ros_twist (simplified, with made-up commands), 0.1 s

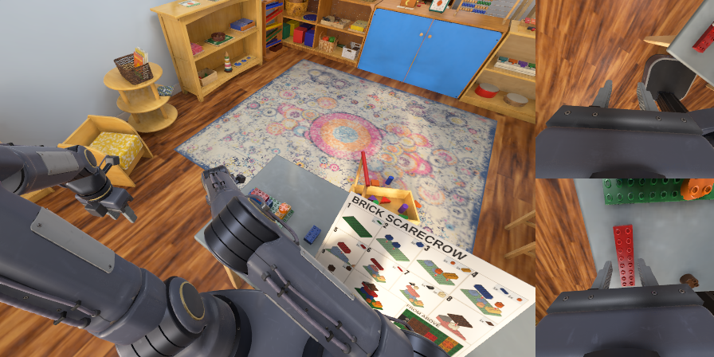R 403 236 44, 0 0 -100, -39 -92 0, 46. L 278 487 187, 0 0 -100, 1 -100 0, 45. Base. Camera 46 18 767, 61 12 -78, 20 -98 0

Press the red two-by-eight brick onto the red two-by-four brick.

right_twist: {linear: {x: -0.003, y: 0.007, z: -0.004}, angular: {x: 0.00, y: 0.00, z: 0.00}}
right_gripper: {position: 0.046}
left_twist: {linear: {x: 0.000, y: 0.000, z: 0.000}, angular: {x: 0.00, y: 0.00, z: 0.00}}
left_gripper: {position: 0.045}
cmd_vel: {linear: {x: 0.000, y: 0.000}, angular: {z: 0.00}}
